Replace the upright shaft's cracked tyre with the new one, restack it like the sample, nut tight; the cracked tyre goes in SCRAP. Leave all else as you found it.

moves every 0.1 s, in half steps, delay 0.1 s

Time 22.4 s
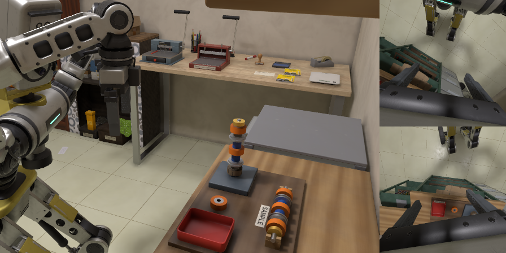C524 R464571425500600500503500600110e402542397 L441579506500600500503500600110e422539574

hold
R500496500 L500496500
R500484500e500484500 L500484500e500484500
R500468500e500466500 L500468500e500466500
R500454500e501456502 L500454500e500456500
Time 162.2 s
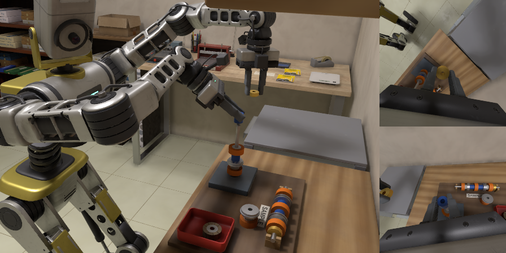C524 R536582460578562491489500401022e465559399 L549578494500600500599500514029e495531542

R497540500500500506500
R500554500499500507500e503518497
R500562500500500506500e503520497
R500560500
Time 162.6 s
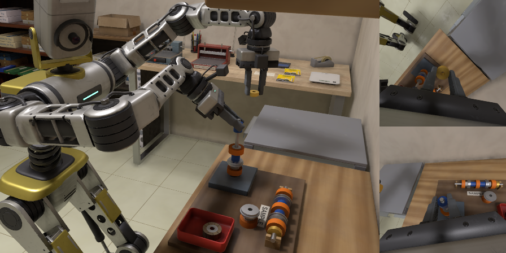C524 R536592460576564491489499401022e465562399 L549578494500600500599500514029e495531542

R500544500
R500526500
R500512500
hold
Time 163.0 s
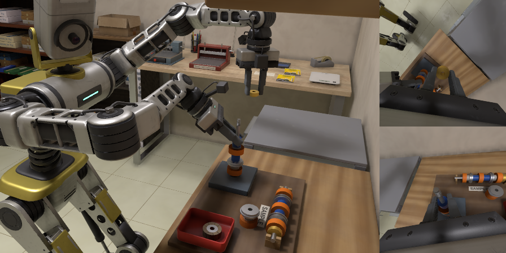C524 R536600460576564491489500401022e466566398 L549578494500600500599500514029e495531542

hold
hold
R500500500500500500536
hold
hold
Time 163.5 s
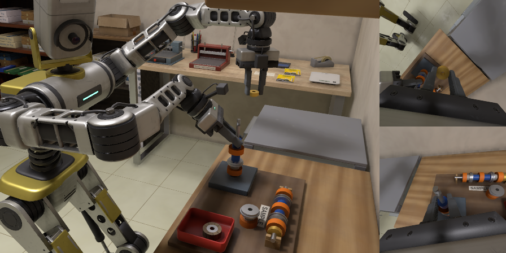C524 R536600460576564491489500401045e466566398 L549578494500600500599500514029e495531542

hold
R493496499
R480490501
R461484496
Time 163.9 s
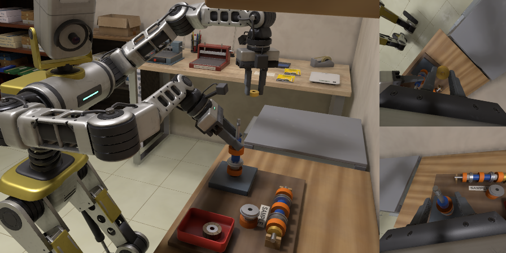C524 R535600460576564491489500401058e465565398 L549578494500600500599500514029e495531542

R443482483
R444496457
R466522429
R490542410
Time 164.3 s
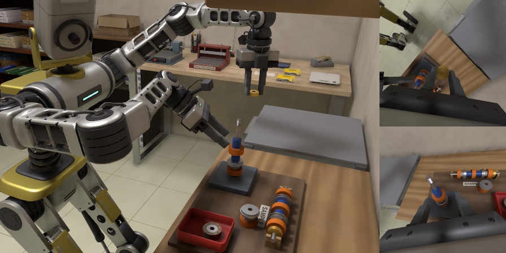C524 R525598454576564492489500401058e459566387 L549577495500600500599500514029e495531542

R505546402e439524429
R516544405
R527540407
R535540411
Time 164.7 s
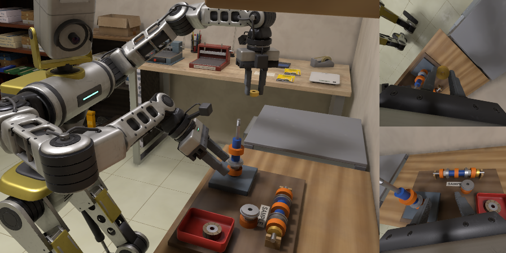C524 R527608433576564492489500401058e446572374 L549577494500600500599500514029e495531542

R538538416
R533530431
R525520453
R514510475
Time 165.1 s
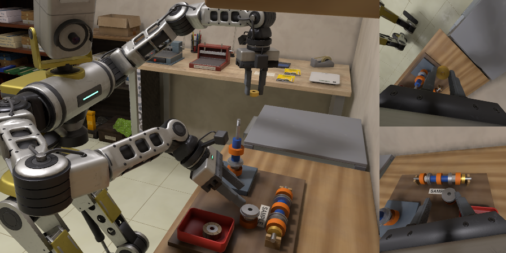C524 R534615416576565492489500401058e441576370 L549578494500600500599500514029e495531542

hold
hold
hold
R500498500
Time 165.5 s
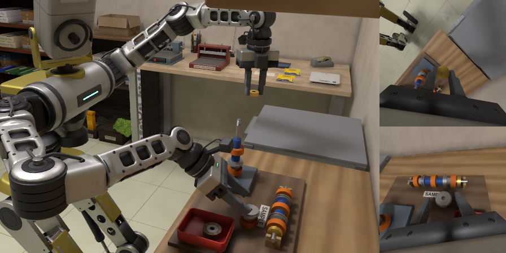C524 R535616414576564491489500401058e440576370 L549578494500600500599500514029e495531542

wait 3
R504504501
R508508499
R514512499
R518514497
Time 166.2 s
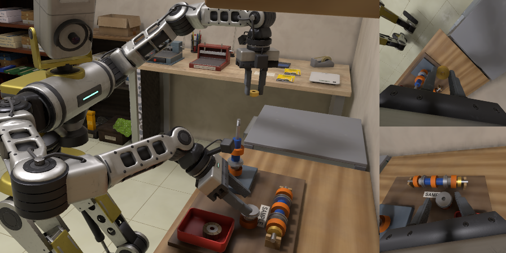C524 R536617414576564491489500401058e441577371 L549578494500600500599500514029e495531542

R514518499
R506518500e503504503
R500512500e502498501 Le500500500
hold
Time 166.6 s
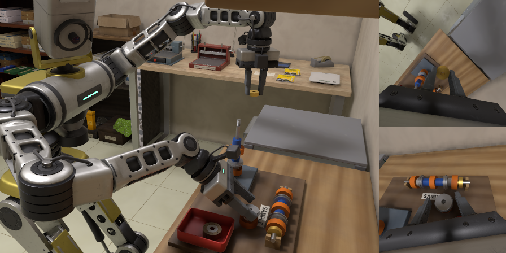C524 R539620414576564492489500401058e443578372 L549577494500600500599500514029e495530542

hold
hold
R500500500
hold
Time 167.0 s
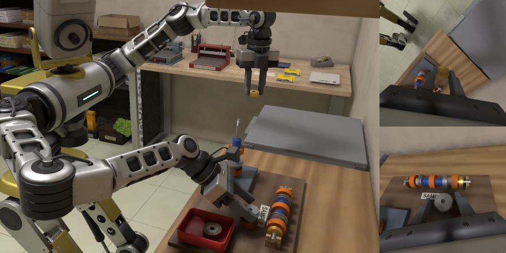C524 R539620414576564491489500401058e443578372 L549577494500600500599500514029e495531542

R500500500500500500460
R500500500500500500460
R500500500500500500460
R500500500500500500490
R500492500500500500490
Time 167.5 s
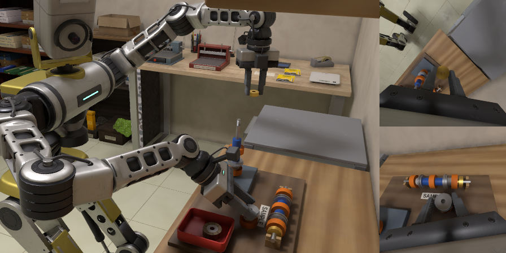C524 R539620414576564491489500401044e443578372 L549578494500600500599500514029e495531542

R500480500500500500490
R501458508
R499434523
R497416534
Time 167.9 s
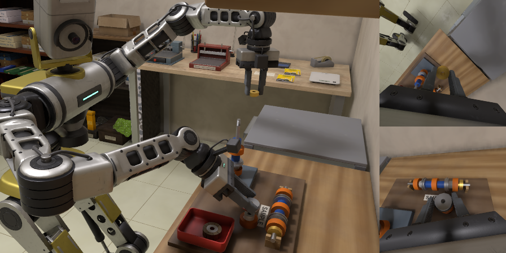C524 R539612416576565491489500401044e444574372 L549578494500600500599500514029e495531542

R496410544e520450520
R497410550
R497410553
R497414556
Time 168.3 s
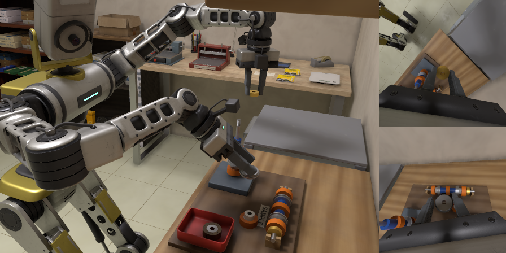C524 R538592426576564491489500401037e448564377 L549578494500600500599500514029e495532541

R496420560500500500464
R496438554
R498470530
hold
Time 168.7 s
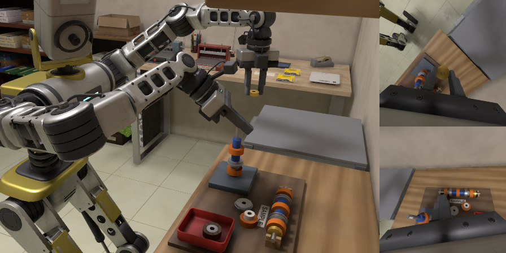C524 R537579437576565491489500401000e453557384 L549578495500600500599500514029e495532541

hold
R500500500
R500500500500500500540
R498508499500500500540
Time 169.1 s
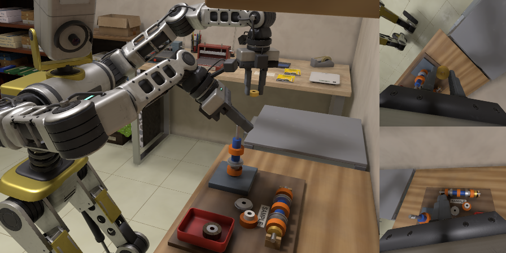C524 R537579437576564491489500401012e453557384 L549578494500600500599500514029e495532541

R500518497500500500540
R498538493500500500513
R496562489
R496580486
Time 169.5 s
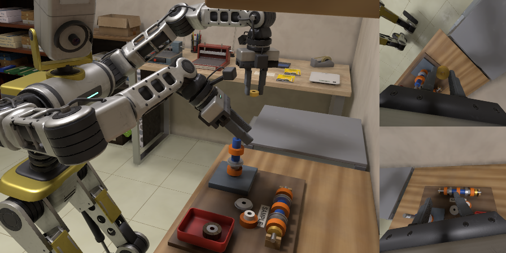C524 R537588435576565491489500401053e453561382 L549578494500600500599500514029e495532541

R496588486
R493592486
R493594486e490544484
R495590485e490542487
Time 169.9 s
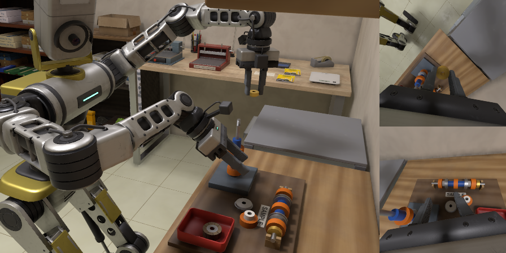C524 R536608432576564491489500401053e451571379 L549577494500600500599500514029e495532541

R495582488e494538492
R495564490
R498542493
R498522496
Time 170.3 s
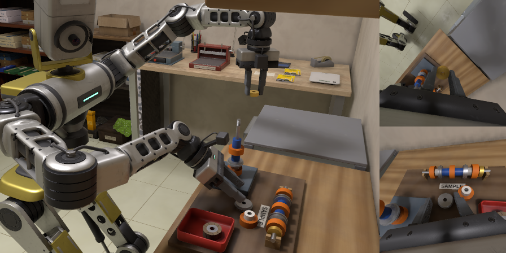C524 R535622430576565491489500401053e450578377 L549578494500600500599500514029e495532541

R500508497
hold
hold
hold
R511508499
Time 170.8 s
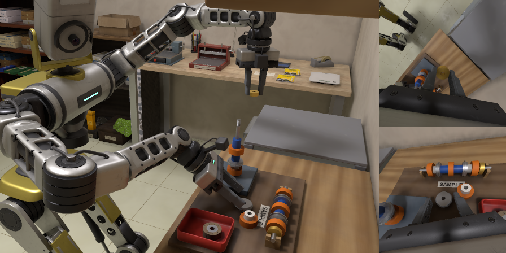C524 R535623430576565491489500401053e450579377 L549578494500600500599500514029e495532541

R523518498
R517524499
R508520499
R503510500
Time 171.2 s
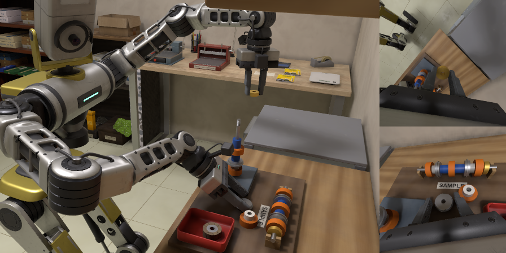C524 R538627429576565491489500401053e451581379 L549578494500600500599500514029e495532541

hold
hold
R500500500500500500460
R500500500500500500460
R500500500500500500460
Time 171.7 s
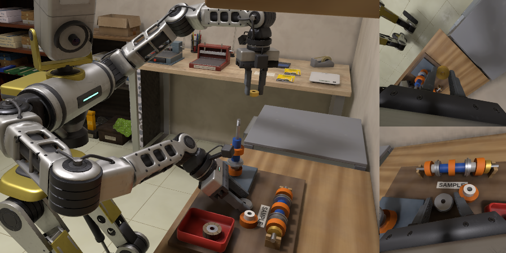C524 R538627429576564491489500401044e451581379 L549578494500600500599500514029e495532541

R500500500500500500490
R500498500500500500490
R500488500500500500490
R499472502
R498446509e501468498
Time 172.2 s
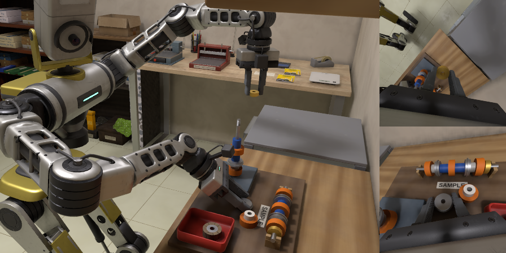C524 R538626429576565491489500401044e451580379 L549578494500600500599500514029e495532541

R500424516e506456505
R499412523e511454512
R498410527e511452515
R498408530e511452518
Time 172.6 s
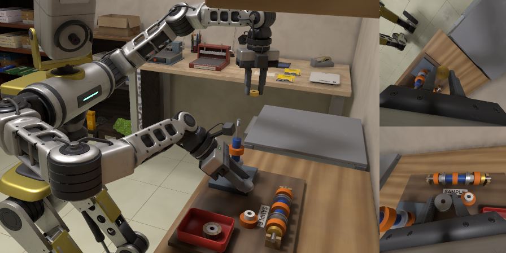C524 R538610433576565491489500401044e453570381 L549578494500600500599500514029e495532541

R499404531e511450520
R499406531e512452523
R497408534e512452529
R496414541e512454532
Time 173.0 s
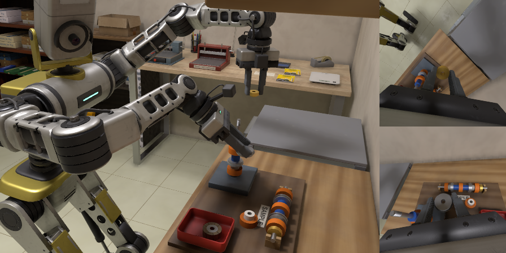C524 R538589440576565491489500401044e456560386 L549577494500600500599500514029e495532541

R497420550e517456541
R496440566e522462551
R496468575e525472556
R496502563
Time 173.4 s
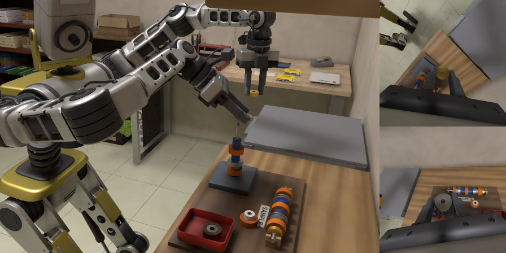C524 R537574452576565491489500401044e461551397 L549578494500600500599500514029e495532541

R497524540
R498530517
R499524504
R500520500
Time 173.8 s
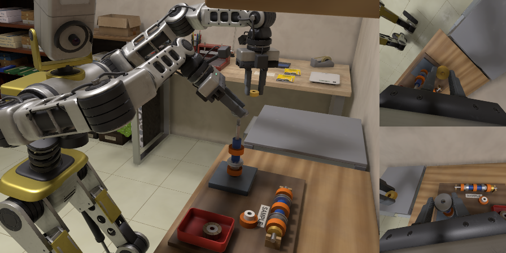C524 R536578460576564491489500401044e463553400 L549578494500600500599500514029e495532541

R498518499
R500510500
hold
hold
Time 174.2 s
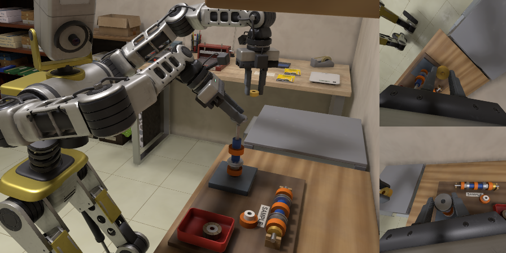C524 R536582460576565491489500401044e463554400 L549578494500600500599500514029e495532541

R497506500501500493500
R494512500499500489500
R497518500499500492500
R497522500
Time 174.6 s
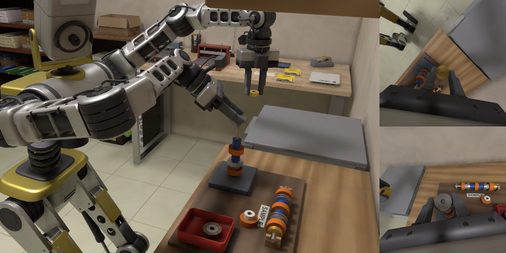C524 R536583460579560491489500401044e463556399 L549578494500600500599500514029e495532541

R500526500499500504500
R500530500501500508500
R500532500501500508500
R500532500500500506500
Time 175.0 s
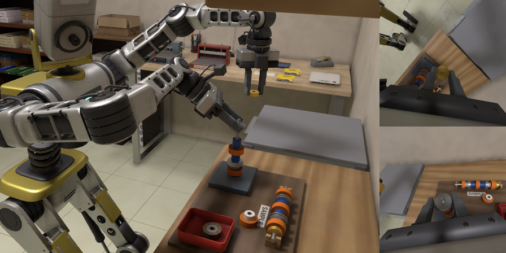C524 R536589460577563491489500401044e464559399 L549578494500600500599500514029e495532541

R500526500
R500518500
R500510500
hold
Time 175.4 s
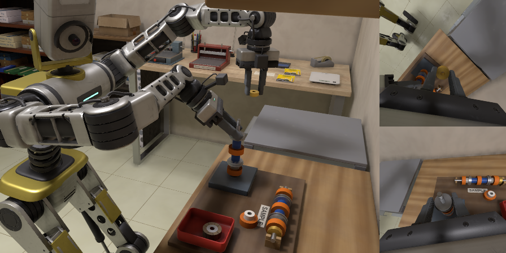C524 R536595460576564491489500401044e465561399 L549578494500600500599500514029e495532541

hold
hold
R500500500500500500514
hold
hold
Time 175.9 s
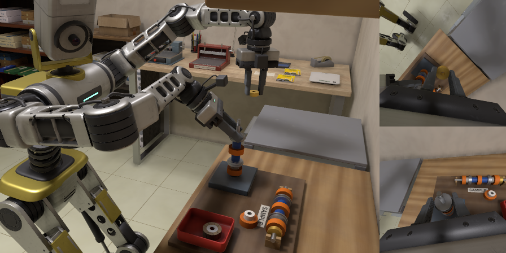C524 R536595460576564491489500401058e465561399 L549578494500600500599500514029e495532541

hold
R494496500
R483492501
R463484500
R440478496e483478480
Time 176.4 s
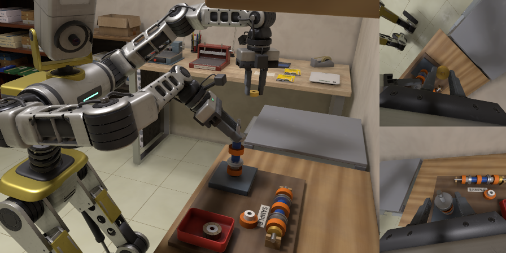C524 R533594460576564491489500401058e464560397 L549578494500600500599500514029e495532541

R439492479e475484465
R458522448
R480548425
R502554418
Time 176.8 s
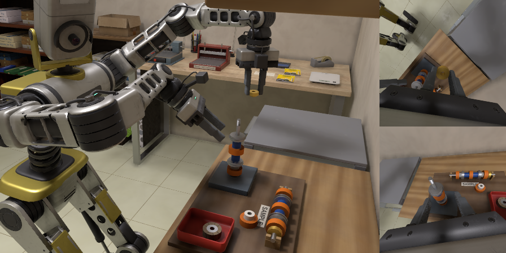C524 R523595452576564491489500401058e457561387 L549578495500600500599500514029e495532541

R517552419
R527550420
R532548420
R534548421e462524465
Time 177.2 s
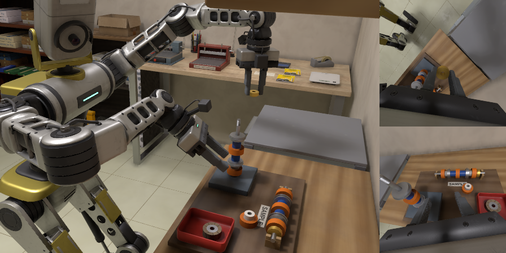C524 R527606435576564491489500401058e448569376 L549578494500600500599500514029e495532541

R531548424
R530542428
R524536441
R517524459
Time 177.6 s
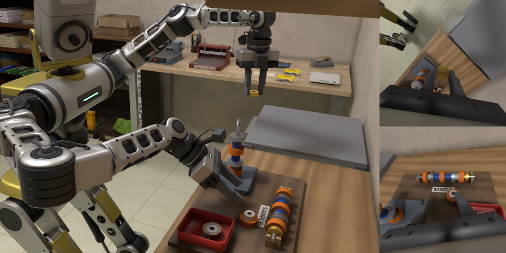C524 R533616419576564491489500401058e442574371 L549578494500600500599500514029e495532541

R508512478
R502504491
hold
hold
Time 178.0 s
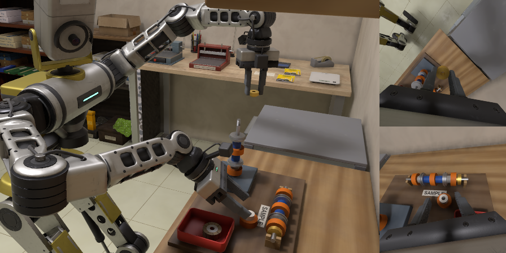C524 R535619414576564491489500401058e441575370 L549578494500600500599500514029e495532541

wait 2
R504502501500500500478
R510506501
R515512497
R518516497
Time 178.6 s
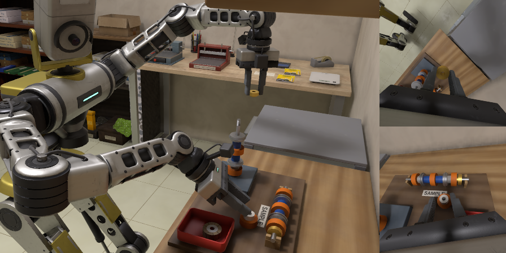C524 R536620414576564491489500401036e442576371 L549578494500600500599500514029e495532541

R514518499
R506516500
R501510498
hold
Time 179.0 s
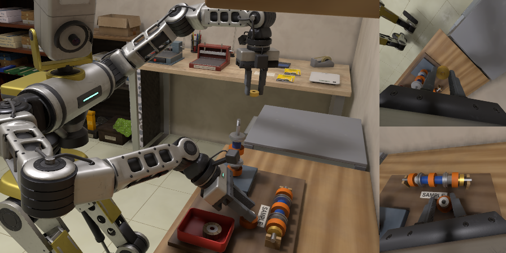C524 R539623414576564491489500401036e443578372 L549578494500600500599500514029e495532541

hold
hold
R500500500500500500464
hold
hold
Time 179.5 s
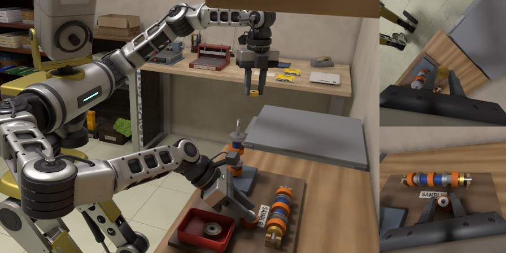C524 R539623414576564491489500401022e443578372 L549578494500600500599500514029e495532541

hold
R500492500
R499478502
R501456508e503472503
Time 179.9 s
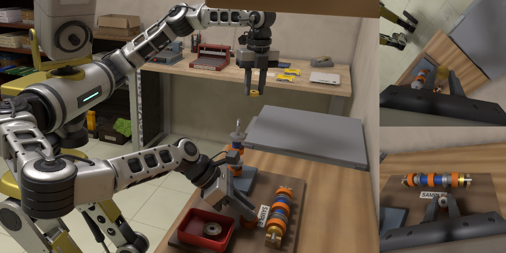C524 R539621414576564491489500401022e443577372 L549578494500600500599500514029e495532541

R499432520e506462505
R497416534e512452513
R496410544
R498406548
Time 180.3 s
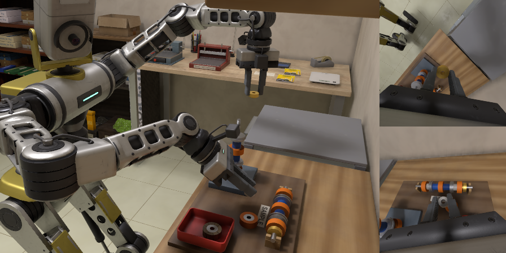C524 R538604421576564491489500401022e446567374 L549578495500600500599500514029e495532541

R497406550
R497410553
R497414558
R496422566
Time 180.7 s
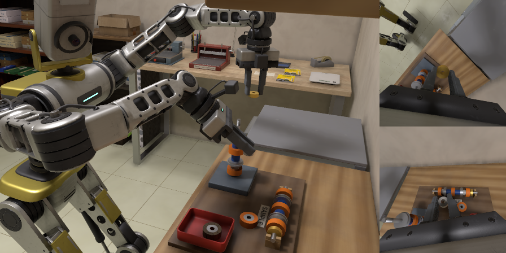C524 R538584432576564491489500401022e451557381 L549578494500600500599500514029e495532541

R496432575e528448553
R495450585
R494472595
R495498585
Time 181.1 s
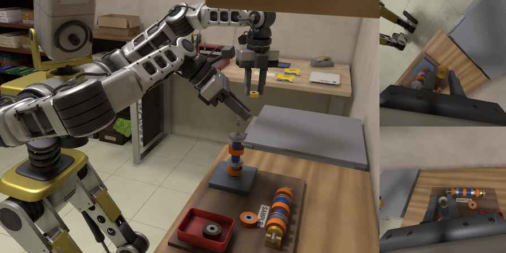C524 R536574451576564491489500401022e458548395 L549578494500600500599500514029e495532541

R496520563
R498532533
R500530513
R500522503
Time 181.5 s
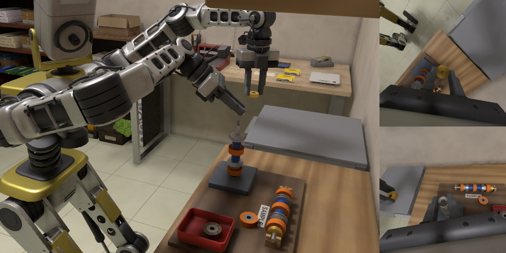C524 R536579460576564491489500401022e462549400 L549578494500600500599500514029e495532541

R500520500
R500514500
hold
hold
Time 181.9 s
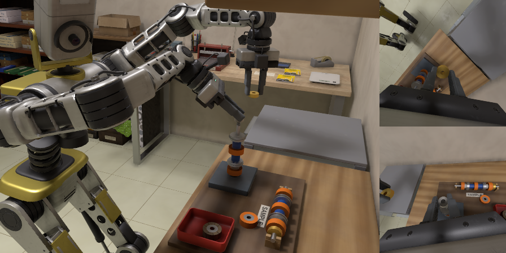C524 R536581460576564491489500401022e462551400 L549578494500600500599500514029e495532541

hold
R497506500500500494500
R494514500499500489500
R497520500499500492500
R497524500
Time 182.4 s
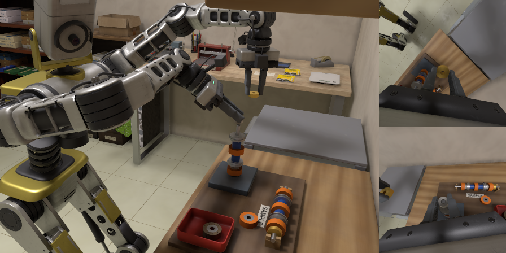C524 R536583460580560491489500401022e462552399 L549578494500600500599500514029e495532541

R499522502500500503500
R500522500500500506500
R502520501500500506500
R502520501500500506500
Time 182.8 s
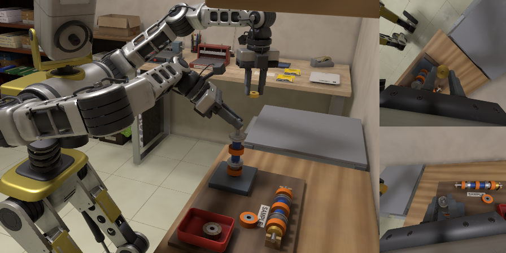C524 R536588460578562491489500401022e463554399 L549578494500600500599500514029e495532541

R500518500502500504500
R502514501502500504500
R502508501
hold
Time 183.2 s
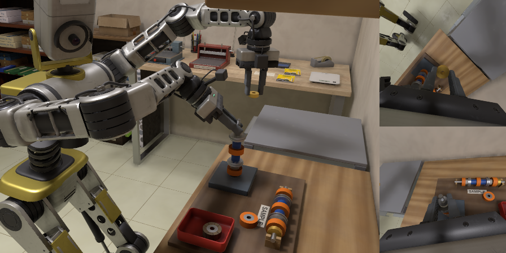C524 R536592460576564491489500401022e464556399 L549578494500600500599500514029e495532541

hold
hold
R500500500500498500533
hold
R500500500500500500500
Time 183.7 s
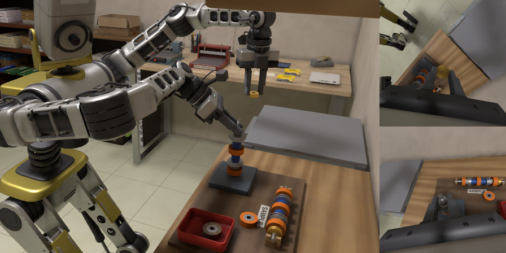C524 R536592460576564492489500401051e464556399 L549578494500600500599500514029e495532541

hold
R494498500
R483492501
R466486497
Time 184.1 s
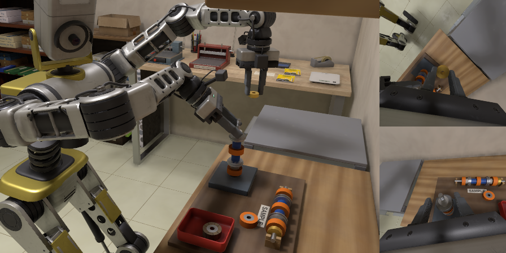C524 R534591460576564492489500401055e463555399 L549578494500600500599500514029e495532541

R444484489e478480476
R444502470e471490460
R466532444e467514443
R489556424
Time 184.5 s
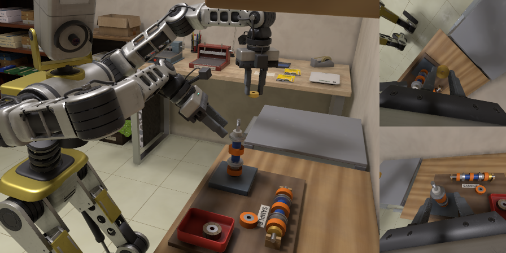C524 R524592454576564492489500401055e457554390 L549577495500600500599500514029e495532541

R498564419
R505560420
R513558421
R523558422
